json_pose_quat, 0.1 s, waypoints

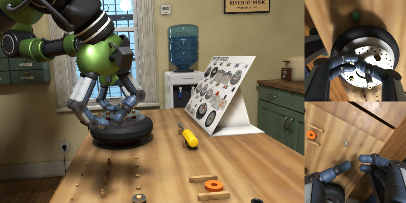R 445 -382 169, 0 0 -100, -85 -52 0, 16, tips 0 -17 130, 12 16 131, -12 16 131. L 425 22 105, 0 0 -100, 95 -30 0, 0, tips 0 7 127, 12 -3 128, -12 -5 129. Base. Camera 486 -800 284, 7 98 -18, 100 -8 -4
{"right": {"position": [0.445, -0.382, 0.169], "rotation": [0.001, 0.873, -0.489, -0.001], "gripper": 0.016, "thumb": [0.000, -0.017, 0.130], "index": [0.012, 0.016, 0.131], "middle": [-0.012, 0.016, 0.131]}, "left": {"position": [0.425, 0.022, 0.105], "rotation": [0.002, 0.807, 0.590, -0.001], "gripper": 0.000, "thumb": [0.000, 0.007, 0.127], "index": [0.012, -0.003, 0.128], "middle": [-0.012, -0.005, 0.129]}, "base": [0.000, 0.000, 0.000]}

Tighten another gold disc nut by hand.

{"right": {"position": [0.445, -0.381, 0.169], "rotation": [-0.002, 0.876, -0.482, -0.002], "index": [0.012, 0.015, 0.131]}, "left": {"position": [0.423, 0.022, 0.108], "rotation": [0.002, 0.797, 0.604, -0.001], "thumb": [0.000, 0.006, 0.126], "index": [0.012, -0.006, 0.128], "middle": [-0.012, -0.006, 0.129]}}
